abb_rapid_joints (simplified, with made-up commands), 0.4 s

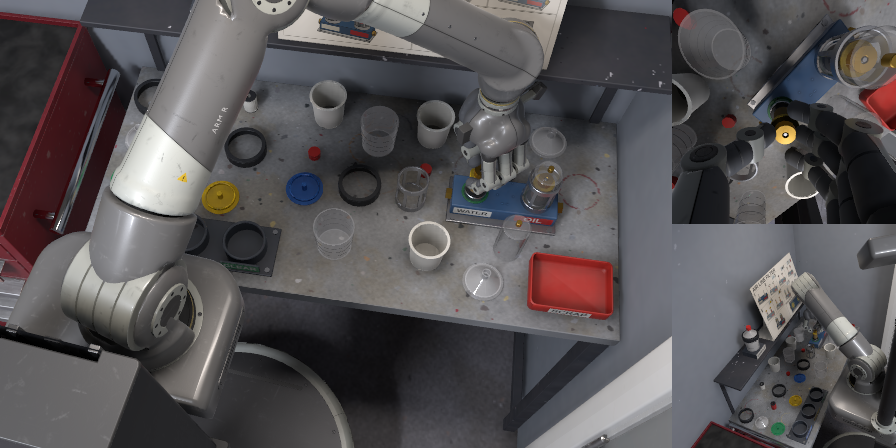R joints 13 50 -41 92 19 60 53, 497 -404 125, -5 -4 -100, -70 -71 6, 20, tips 0 -21 175, 30 12 176, 0 22 179, -30 13 176. Torso joints 856. Base. Camera -183 -330 1199, 43 12 -90, 24 -97 -1
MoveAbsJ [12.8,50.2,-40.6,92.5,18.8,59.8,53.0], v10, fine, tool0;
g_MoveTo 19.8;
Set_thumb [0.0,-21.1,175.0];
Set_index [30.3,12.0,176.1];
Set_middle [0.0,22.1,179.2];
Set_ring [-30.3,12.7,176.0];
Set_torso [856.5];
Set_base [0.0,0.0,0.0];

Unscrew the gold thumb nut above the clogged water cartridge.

MoveAbsJ [21.6,43.9,-27.3,96.1,10.2,50.7,13.1], v150, fine, tool0;
g_MoveTo 4.9;
Set_thumb [0.0,-14.2,171.9];
Set_index [30.3,12.5,176.1];
Set_middle [0.0,10.0,175.2];
Set_ring [-30.3,12.8,175.9];
